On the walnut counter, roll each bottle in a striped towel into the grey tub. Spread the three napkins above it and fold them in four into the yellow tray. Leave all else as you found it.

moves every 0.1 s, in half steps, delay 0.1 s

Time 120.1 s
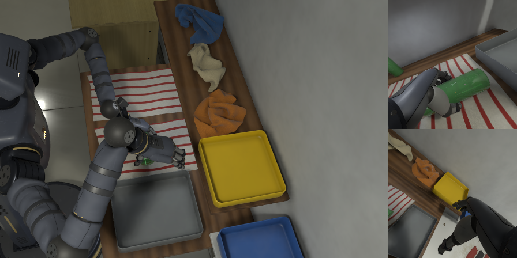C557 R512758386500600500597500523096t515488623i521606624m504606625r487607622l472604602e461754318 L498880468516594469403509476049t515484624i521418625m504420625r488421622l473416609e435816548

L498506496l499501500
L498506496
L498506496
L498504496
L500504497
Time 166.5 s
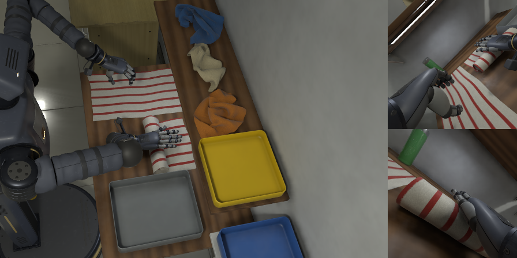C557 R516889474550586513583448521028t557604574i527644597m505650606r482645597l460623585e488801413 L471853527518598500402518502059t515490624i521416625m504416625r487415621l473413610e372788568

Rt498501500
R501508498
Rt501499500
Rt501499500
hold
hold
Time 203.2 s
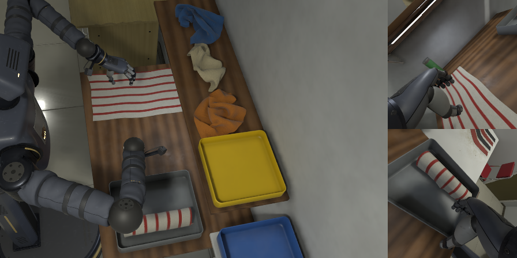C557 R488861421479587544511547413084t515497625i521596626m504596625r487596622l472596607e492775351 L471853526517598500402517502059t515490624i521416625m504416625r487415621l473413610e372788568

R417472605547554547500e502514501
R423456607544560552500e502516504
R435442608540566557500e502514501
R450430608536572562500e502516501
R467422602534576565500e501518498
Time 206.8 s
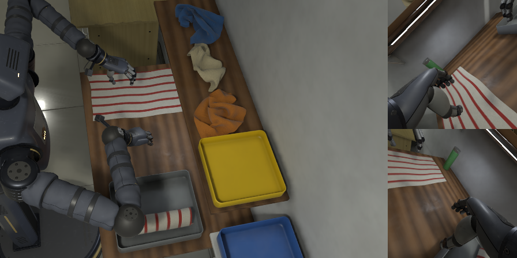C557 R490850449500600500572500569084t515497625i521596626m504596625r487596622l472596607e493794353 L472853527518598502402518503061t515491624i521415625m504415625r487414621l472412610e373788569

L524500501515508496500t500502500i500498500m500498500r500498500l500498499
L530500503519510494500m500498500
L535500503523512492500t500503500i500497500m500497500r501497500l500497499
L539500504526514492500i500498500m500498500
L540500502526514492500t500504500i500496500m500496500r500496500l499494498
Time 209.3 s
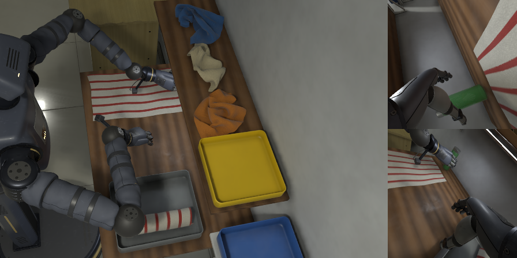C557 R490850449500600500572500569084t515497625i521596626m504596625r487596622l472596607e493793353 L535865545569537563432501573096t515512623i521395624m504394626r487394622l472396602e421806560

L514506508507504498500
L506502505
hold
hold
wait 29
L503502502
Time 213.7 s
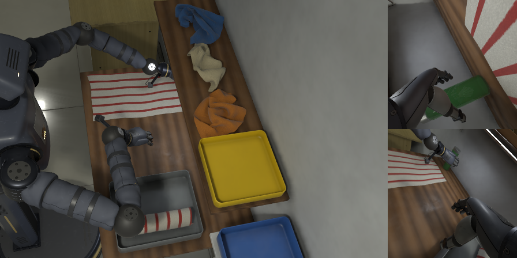C557 R490850449500600500572500569084t515497625i521596626m504596625r487596622l472596607e493794353 L551868558570535563433500575090t515505625i521403626m504398626r487399622l472399604e430815553

L518498516t500497500i500501500m500504500r500505500l501504502e511514488
L512502511t500501499m500504500e507512490
L507500508t500496501i500503500m500502500l500502501e505508494
Lt501485502i500509501m500504500e502504497
L500500500t500499500i500499500m500501500
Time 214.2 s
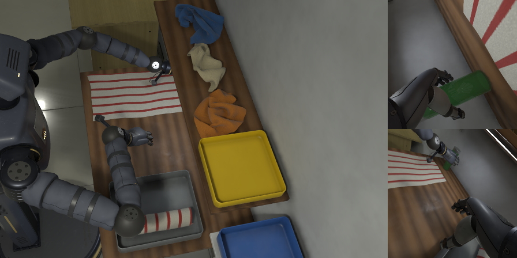C557 R490850449500600500572500569084t515497625i521596626m504596625r487596622l472596607e493794353 L554868561570534563433500575077t515497626i521408626m504403625r487404622l472403606e432817550

Lt500493500i500502500m500503500
Lt500506498i500499499m500503500r500503500l500502501
Lt500504499i500498500m500501500
Lt500492500i500504500m500505500
Lt500499500i500501500m500501500
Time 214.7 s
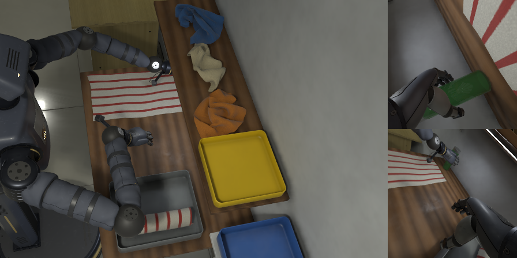C557 R490850449500600500572500569084t515497625i521596626m504596625r487596622l472596607e493794353 L554868561570534563433500575073t515496625i521407626m504407625r488406622l472405607e432817550

Lt500491500i500506500m500503500
Lt500507499i500497499m500498500
Lt500504499i500500499m500501500r500503500l500502501
Lt500500499i500499500m500502500
Lt500491500i500504501m500504500r500504500l500504501
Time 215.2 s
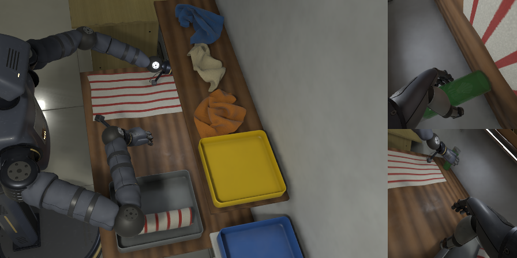C557 R490850449500600500572500569084t515497625i521596626m504596625r487596622l472596607e493794353 L554868561570534563433500574071t515495625i521410625m504409626r488409622l472407608e432817550

Lt500499500i500502500l500503501
Lt500496500i500503500r500506500l500503501
Lt500503500r500501500l500501500
Lt500502500
Lt500503500
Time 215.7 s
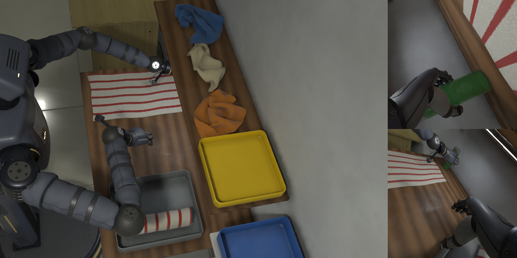C557 R490850449500600500572500569084t515497625i521596626m504596625r487596622l472596607e493794353 L554868561570534563433500575065t515493625i521413626m504412626r488413622l473411609e432817550

Lt500501500i500499500
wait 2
Lt500497500i500502500m500504500r500503500l500503501
Lt500496500i500501500m500501500
Lt501484499i500507500m500504499
Lt500499500i500499500m500501500r500503500l500502500
Lt501491500i500504500m500503500r500504500l500503500
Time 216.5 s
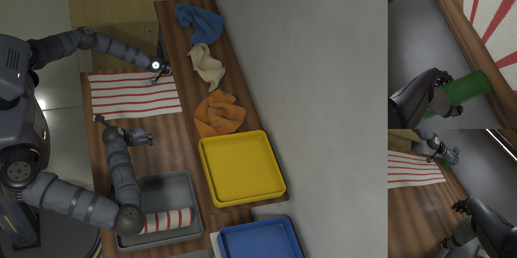C557 R490850449500600500572500569084t515497625i521596626m504596625r487596622l472596607e493794353 L554868561570534563433500574055t515487624i521416626m504416625r488415622l473413609e432817550

Lt501486498i500507499m500504499l500501500
Lt501482497i500509499m500505499l500501500
Lt502472493i499515498m500507498l500502500
Lt502471493i499517498m500507499l500503501
Lt502466490i499523496m500514498r500505500l500504501
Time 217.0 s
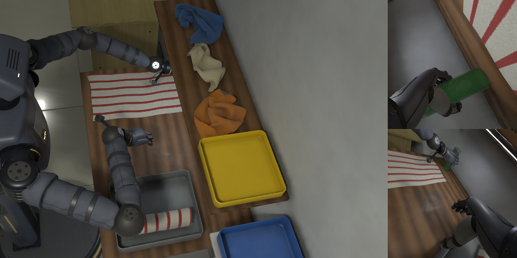C557 R490850449500600500572500569084t515497625i521596626m504596625r487596622l472596607e493794353 L554868561570534563433500575051t516483624i521416625m504418625r488418622l473414609e432817550

Li500524496r500507500
L500500500t502466490r500508499l501502500
Lt502465489r500504499
hold
hold
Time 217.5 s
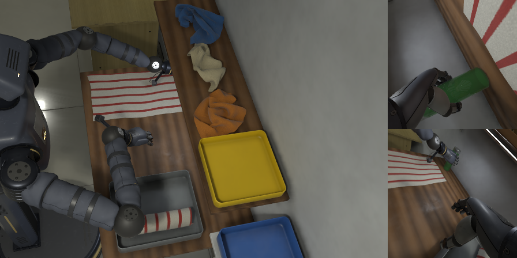C557 R490850449500600500572500569084t515497625i521596626m504596625r487596622l472596607e493794353 L554868561570534563433500575049t516483624i521418625m503420625r487421621l473416609e432817550

L500498500
L498492499
L497484498t501465490m501512498l500502500
L495476496
L486468495
L477466491t499465489l499501500
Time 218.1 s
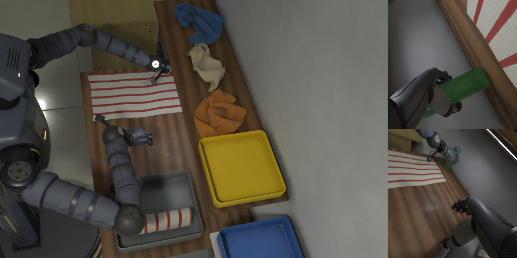C557 R490850449500600500572500569084t515497625i521596626m504596625r487596622l472596607e493794353 L553865560570534563433500575049t517483624i521418625m504421625r487422621l473418609e431812553

L465464487
L455466484
L443472483497498500500l500502500
L437478481494498501500e456462530
L435484480490496503500
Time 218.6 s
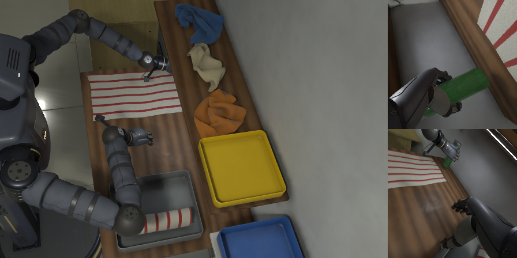C557 R490850449500600500572500569084t515497625i521596626m504596625r487596622l472596607e493794353 L541857556569535563433501574049t516483624i521418625m504421625r487422621l473418609e422801561

L441486482485494504500
L449492485481490506500
L457496488478488506500t498464489l500502500
L461498489475488507500
L464500491472486507500
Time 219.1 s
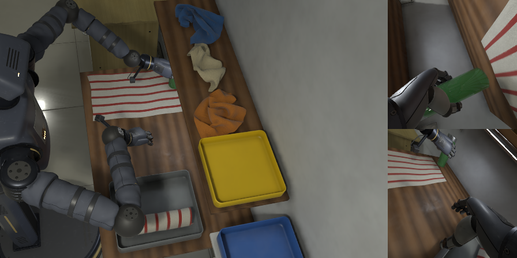C557 R490850449500600500572500569084t515497625i521596626m504596625r487596622l472596607e493794353 L527856552563548561427509568049t516483624i521418625m504421625r487422621l473419609e413796566

L466500492470486507500
L464500491470486507500r501504500l500503501
L464500491472486507500
L466500492472486507500
L466500492471486509500l500501500
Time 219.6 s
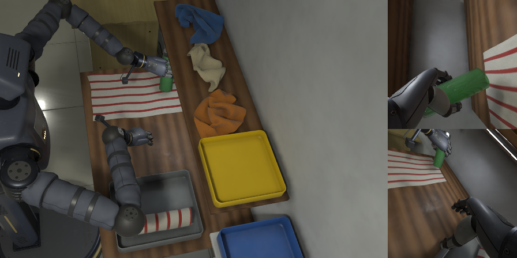C557 R490850449500600500572500569084t515497625i521596626m504596625r487596622l472596607e493793353 L518857550553565554419519555049t516483624i521418625m504421625r488422622l473418609e408794567

L466500492471486509500
L464500491472486507500e479488505
L463502493472486507500e476488505
L465500494471486509500
L465502494471486509500
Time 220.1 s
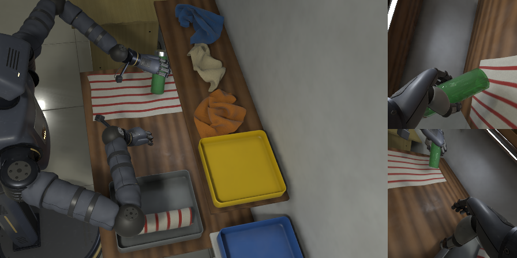C557 R490850449500600500572500569084t515497625i521596626m504596625r487596622l472596607e493794353 L508858547540583539411526536049t515483624i521418625m504421625r488422622l473418609e400791569

L465500494471486506500
L463502493471486506500
L465502494471486509500
L466502492471486509500
L465504494472486507500
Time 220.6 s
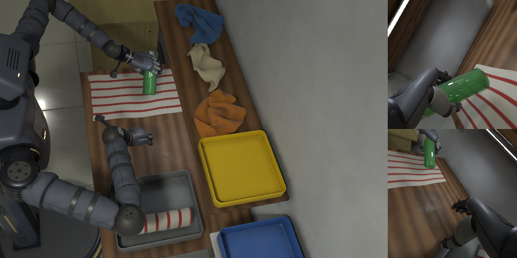C557 R490850449500600500572500569084t515497625i521596626m504596625r487596622l472596607e493794353 L499859545531592522406527519049t515483624i521418625m504421625r488422622l473418609e393790570

L465506494472486507500
L465510494471486509500
L465514494471486509500
L466518492472486507500
L469522492472486507500
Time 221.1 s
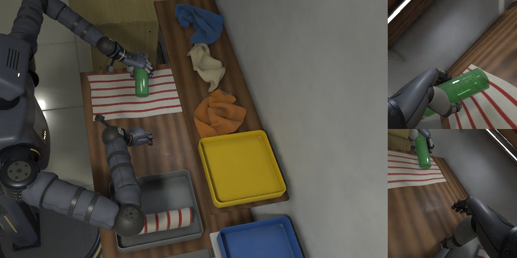C557 R490850449500600500572500569084t515497625i521596626m504596625r487596622l472596607e493794353 L489863543522597498403522498049t515483624i521418625m504421625r488422622l473418609e385789570

L469526492472486507500
L469528492472488507500
L472530491475488507500
L475530494478488506500
L479532495481492506500
